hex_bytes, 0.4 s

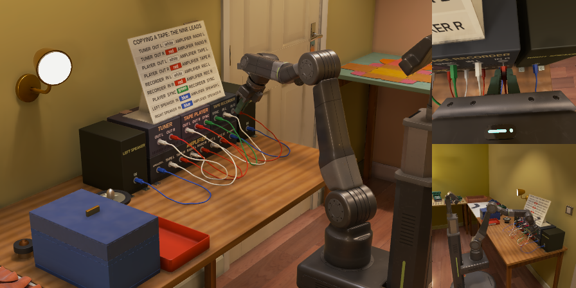R 83 786 2434, -41 85 32, 61 0 79, 11. Base. Camera 1738, 0 35 94, 100 1 0

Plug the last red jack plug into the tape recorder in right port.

8D47FD86D7FC8677F5FF27FA8007FD
